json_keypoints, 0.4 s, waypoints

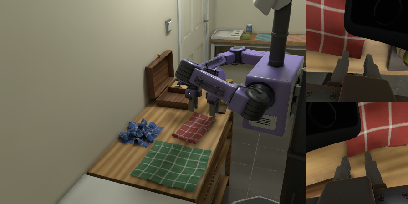R 467 -73 847, -2 3 -100, 2 100 3, 30. L 346 -72 846, 2 2 -100, -1 -100 -2, 31. Base. Camera -167 1277 1642, 50 -74 -45, -85 -53 -7
{"right": {"points": [469.6, -75.7, 967.3, 467.0, -97.7, 846.8, 467.8, -47.5, 848.0]}, "left": {"points": [343.6, -74.8, 966.4, 345.7, -97.9, 846.0, 346.4, -47.0, 847.0]}, "base": [0.0, 0.0, 0.000]}

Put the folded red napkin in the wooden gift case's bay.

{"right": {"points": [458.9, -82.4, 939.6, 456.1, -103.6, 818.9, 459.5, -53.5, 820.5]}, "left": {"points": [350.4, -73.1, 939.3, 350.4, -95.7, 818.7, 353.9, -44.9, 820.0]}}
